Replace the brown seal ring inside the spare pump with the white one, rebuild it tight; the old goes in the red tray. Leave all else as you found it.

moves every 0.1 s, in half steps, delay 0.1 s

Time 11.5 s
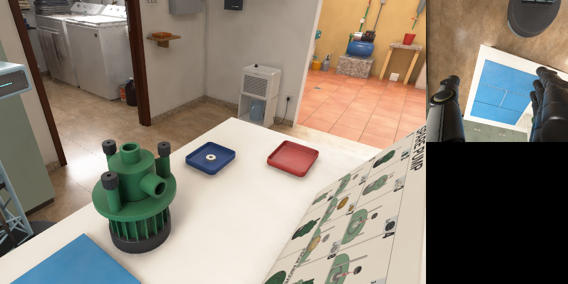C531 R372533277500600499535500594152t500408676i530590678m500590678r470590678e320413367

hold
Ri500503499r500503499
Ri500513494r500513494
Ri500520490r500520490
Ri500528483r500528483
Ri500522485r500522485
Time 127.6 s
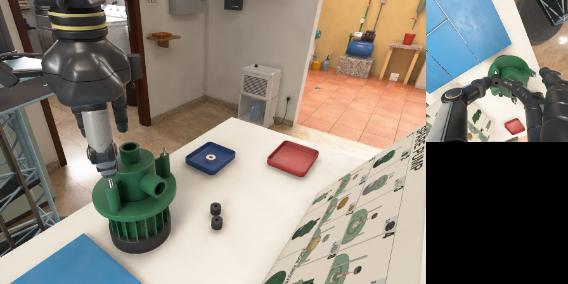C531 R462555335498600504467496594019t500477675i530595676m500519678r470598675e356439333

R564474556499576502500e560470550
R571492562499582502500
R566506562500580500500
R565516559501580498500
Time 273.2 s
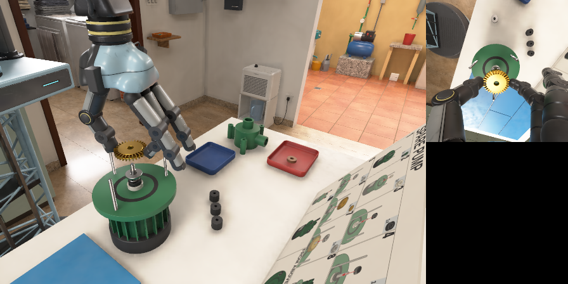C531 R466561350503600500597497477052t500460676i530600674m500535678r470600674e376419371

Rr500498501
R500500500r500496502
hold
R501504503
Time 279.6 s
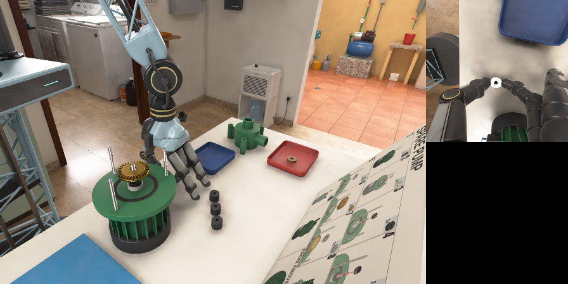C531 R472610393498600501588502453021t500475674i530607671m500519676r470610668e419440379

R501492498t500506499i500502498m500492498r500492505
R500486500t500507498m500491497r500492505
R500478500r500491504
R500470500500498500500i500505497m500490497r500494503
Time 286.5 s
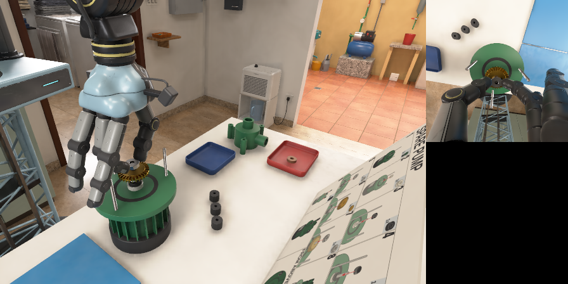C531 R465567350501600500445501416019t500477675i530608671m500519677r470594676e387419383

R496502503499598502500
R496502503498598499500e511500525
R496502503497596501500
R496502503499590502500
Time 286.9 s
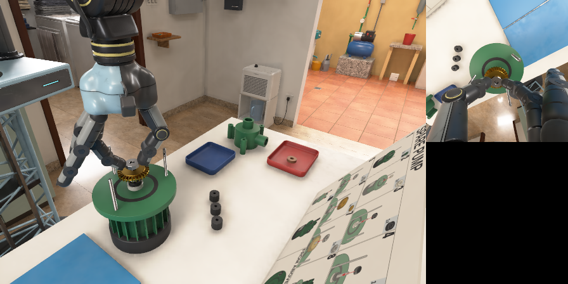C531 R465567350501600500404501473019t500477676i530608671m500519677r470594676e390418389

R499502502500558500500
R499502502500522500500
hold
hold
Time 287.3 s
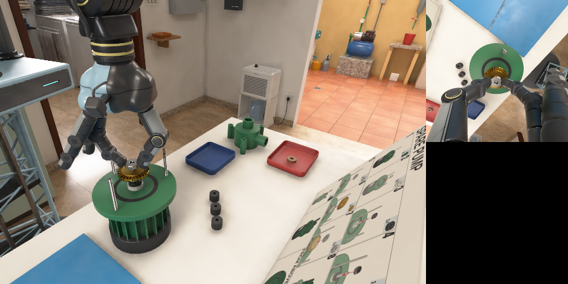C531 R465567351501600500400501508019t500476676i530608671m500518677r470594676e392418392

Rt500507498m500489496
Rt500502500m500496499
Rt500499500m500501500
R499502502502490501500
R499498502502458501500t500499500
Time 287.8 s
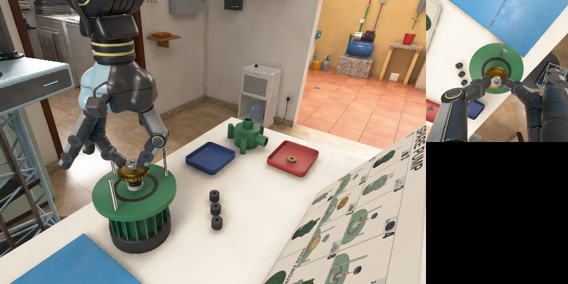C531 R465567351501600500400501507022t500475676i530608671m500520677r470594676e392418392

R500494500499426502500m500501500
R500494500499408502500t500497500m500503500
R500498500500402500500t500496500m500504500
R501500498502402501500t500497500e484502468
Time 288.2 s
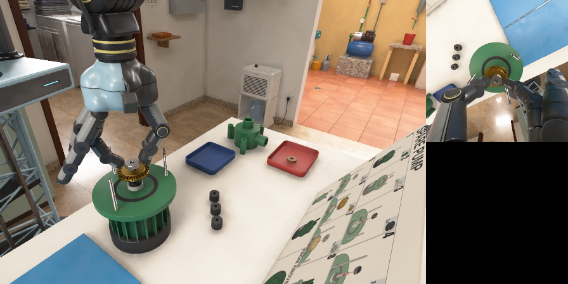C531 R465567351499600499411499455026t500473676i530608671m500522677r470594676e390418390

R501500498500402500500i500508494m500503500r500514493
R501500498500402500500i500507495m500502501r500520489
R500500500500404500500i500513490m500502501r500522486
R500500500502404501500r500516489
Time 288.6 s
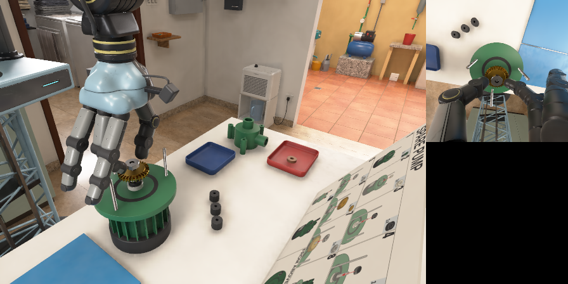C531 R465567351500600499463499407032t500471676i530612668m500525678r470609669e387419384

R500500500503402499500i500506495m500501500r500511491e481504465
R500498500503402499500i500505495r500507494
R501498498500404500500i500504496
R502500501500404500500i500505496
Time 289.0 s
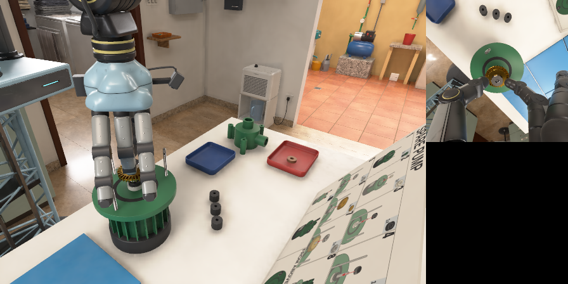C531 R465566350500600499532499405033t500471676i530621660m500527678r470623658e384419378

R502502501500404500500e482508463
R498500499502404501500
R498500499502402501500
R501500503502402501500
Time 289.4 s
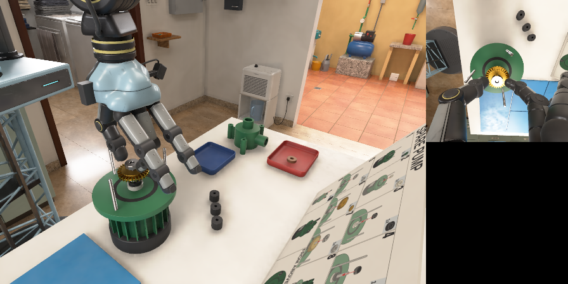C531 R465566351500600499586499449033t500471676i530625657m500527678r470624657e380421371

R501500503501404498500
R500500500501404498500e478514457
R498500499500402500500
R500500500502402501500
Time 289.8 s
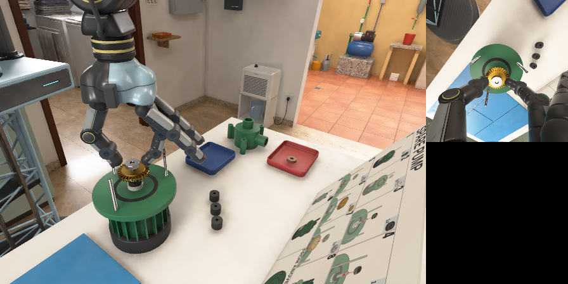C531 R465567351501600500598499518033t500471676i530625657m500527678r470624657e377423363

R500500500502404501500
R500500500500404500500e481526451
R500500500500404500500
R500500500500404500500
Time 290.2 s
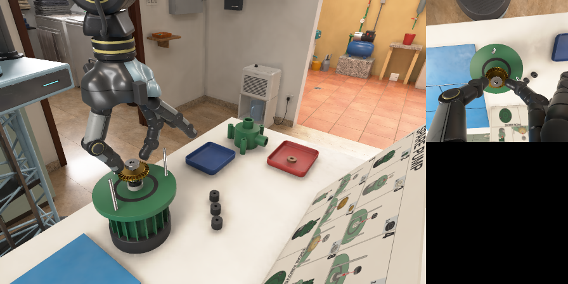C531 R465566351501600501563499578033t500471676i530625657m500527678r470624657e373427354

R500500500500404500500
R500500500500402500500e481536445
R500502500502402501500
R498506499502404501500
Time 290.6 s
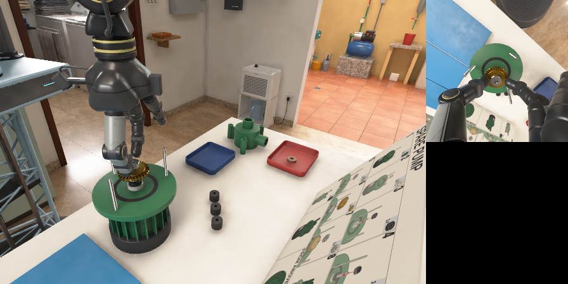C531 R465566351500600500496500600033t500471676i530625657m500527678r470624657e368434343

R500508500500410500500
R499506502500442500500
hold
hold
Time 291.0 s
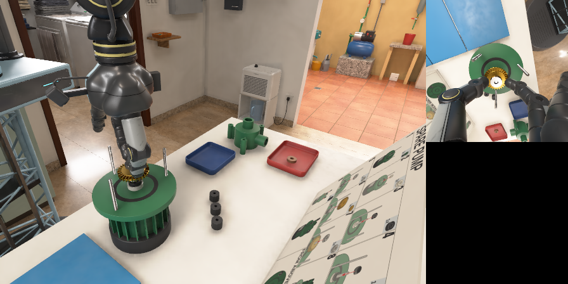C531 R465568351499600501446499584033t500471676i530625657m500527678r470624657e366441334

hold
Rt500505499m500497500
Rt500506499m500495500
Rt500506500
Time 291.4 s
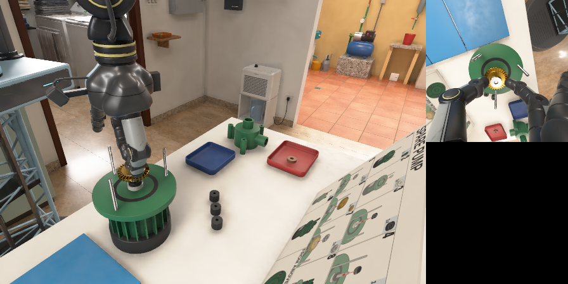C531 R465568351499600501447499585030t500472676i530625657m500526678r470624657e366441334

Rt500501500m500495500
Rt500499500m500495500
Rm500495500
Rt500502500m500499500
Rt500506498i500498501m500495498r500498502
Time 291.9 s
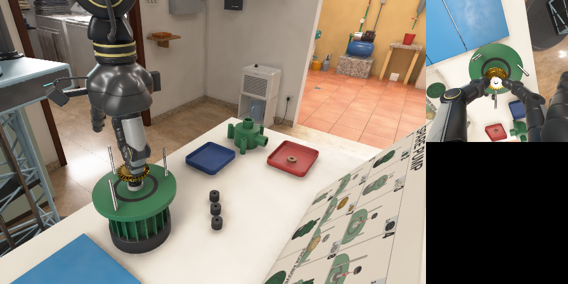C531 R465568351499600501447499585023t500473676i530625657m500520678r470624657e366441334

Rt500511497i500495505m500489496r500494505
Rt500512496i500493506m500485494r500493506
R500500500500520500500i500492506r500492506
R500500500500560500500t500511496i500492506m500485494r500492506e508478526
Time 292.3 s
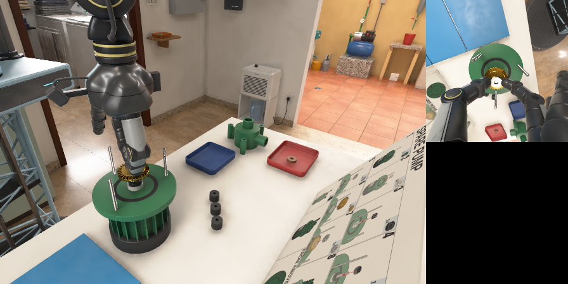C531 R465568351499600501448499586020t500476676i530619661m500519678r470619662e366441334

R501500503498588499500i500492506r500492506
R501500503498598499500i500492505r500492505
R502500501500598500500i500492505r500492505
R500500500500598500500i500492505r500492505e516470545
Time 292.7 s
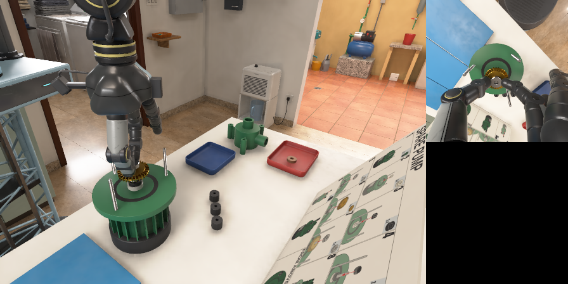C531 R465568351500600500508500600020t500476676i530609669m500519678r470609669e369435342

R500500500500598500500i500492505r500492505
R500500500500598500500i500492505r500492504
R500500500500598500500
R500500500500598500500r500495502
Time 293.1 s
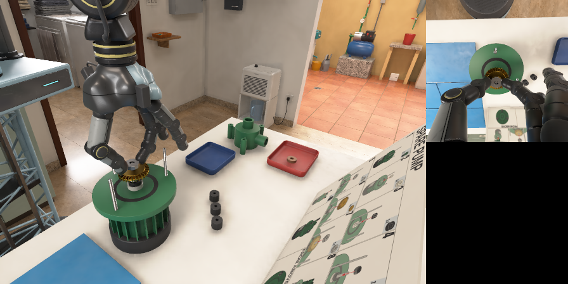C531 R465568351500600501571499570020t500476675i530600674m500519678r470599674e373428352

R500500500500598500500e517480543
R498500499500598500500
R497500501500598500500
R497500501499598502500
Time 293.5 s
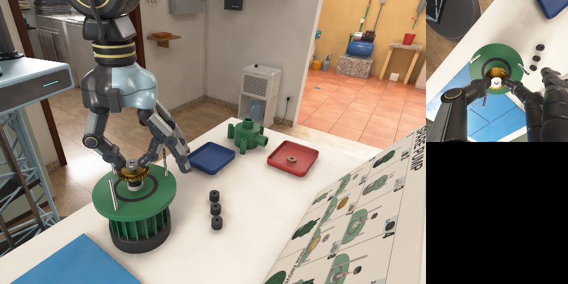C531 R465568351501600501600499506020t500476675i530598675m500519678r470596676e377424362

R499500502499598502500e519488535
R499500502500596500500
R497500501498596499500
R497500501499598502500
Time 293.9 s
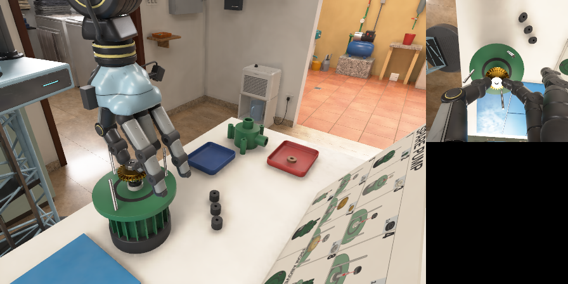C531 R465568350501600500579499439020t500477675i530598675m500520678r470596676e381421370

R497500501499598502500
R497500501500598500500e513494528
R497500501498598499500
R497500501500598500500
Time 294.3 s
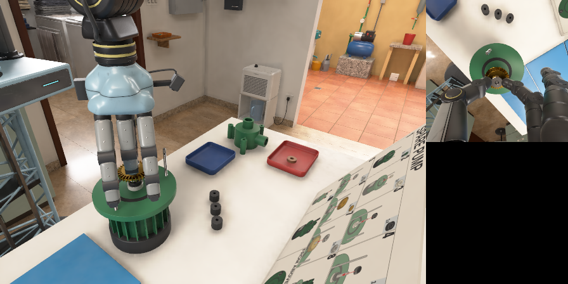C531 R465568350501600500519499402020t500477675i530598675m500520678r470596676e385420377

R497500501499598502500t500509497i500500499m500483493r500498501
R497500501499598502500
R497500501499598502500e513498524
R496500503500598500500i500497501m500483494
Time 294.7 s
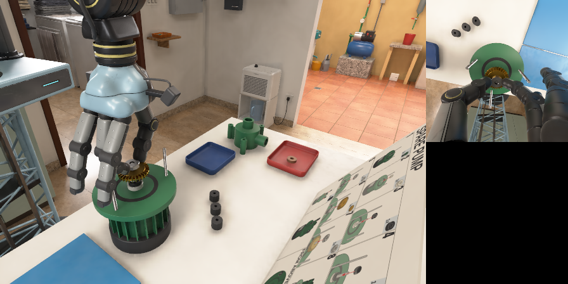C531 R465568350500600499450499414020t500477675i530598675m500519677r470595676e388419384

R496500503500598500500
R498500504499596502500
R498500504499596502500
R498500504499598502500
